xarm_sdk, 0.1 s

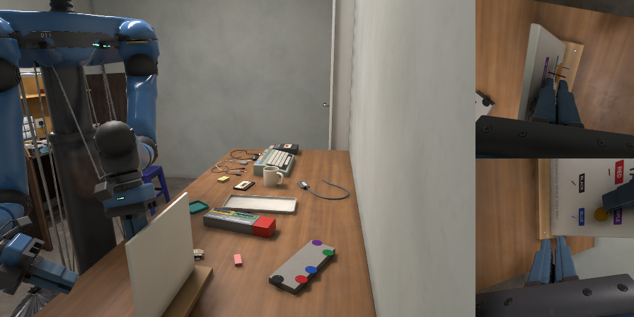R 579 -220 139, 41 71 -58, 38 44 81, 9. L 635 -89 183, 28 -1 -96, -80 -56 -23, 7. Camera 1209 -304 521, -74 62 -27, 65 76 -5
right.set_servo_cartesian([579.3, -220.0, 139.4, 125.3, -5.1, 146.3])
right.set_gripper_position(79)
left.set_servo_cartesian([635.2, -88.6, 183.5, -166.7, -9.7, -57.4])
left.set_gripper_position(65)

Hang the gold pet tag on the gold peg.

right.set_servo_cartesian([579.9, -220.0, 138.9, 125.3, -5.1, 146.3])
right.set_gripper_position(85)
left.set_servo_cartesian([637.5, -91.1, 176.1, -166.7, -9.8, -57.4])
left.set_gripper_position(79)
